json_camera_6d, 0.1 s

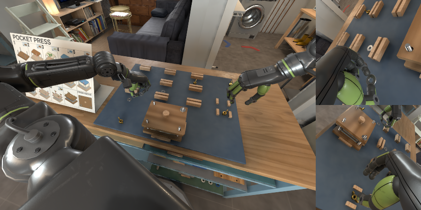R 301 -16 449, 1 64 77, -96 -20 18, 37, tips 16 21 124, 23 73 126, 6 72 125, -10 41 66, -22 39 59. L -76 -54 589, 3 63 78, -79 50 -37, 11, tips 17 -25 107, 19 -57 109, 6 -45 65, -10 -42 57, -22 -41 52. Base. Head 38 50. Camera 483, 0 -64 -77
{"right": {"position": [0.301, -0.016, 0.449], "rotation": [-0.264, 0.746, -0.612, -0.964, -0.198, 0.176], "gripper": 0.037, "thumb": [0.016, 0.021, 0.124], "index": [0.023, 0.073, 0.126], "middle": [0.006, 0.072, 0.125], "ring": [-0.010, 0.041, 0.066], "little": [-0.022, 0.039, 0.059]}, "left": {"position": [-0.076, -0.054, 0.589], "rotation": [0.618, 0.600, -0.507, -0.786, 0.496, -0.370], "gripper": 0.011, "thumb": [0.017, -0.025, 0.107], "index": [0.019, -0.057, 0.109], "middle": [0.006, -0.045, 0.065], "ring": [-0.010, -0.042, 0.057], "little": [-0.022, -0.041, 0.052]}, "base": [0.000, 0.000, 0.000], "head": [0.657, 0.878]}

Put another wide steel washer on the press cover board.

{"right": {"position": [0.301, -0.017, 0.449], "rotation": [-0.264, 0.746, -0.612, -0.964, -0.198, 0.176], "gripper": 0.037, "thumb": [0.016, 0.021, 0.124], "index": [0.023, 0.073, 0.126], "middle": [0.006, 0.072, 0.125], "ring": [-0.010, 0.041, 0.066], "little": [-0.021, 0.039, 0.059]}, "left": {"position": [-0.062, -0.051, 0.572], "rotation": [0.488, 0.667, -0.564, -0.872, 0.395, -0.287], "gripper": 0.000, "thumb": [0.018, -0.026, 0.105], "index": [0.020, -0.053, 0.106], "middle": [0.006, -0.045, 0.065], "ring": [-0.011, -0.042, 0.057], "little": [-0.021, -0.041, 0.052]}, "base": [0.000, 0.000, 0.000], "head": [0.656, 0.877]}
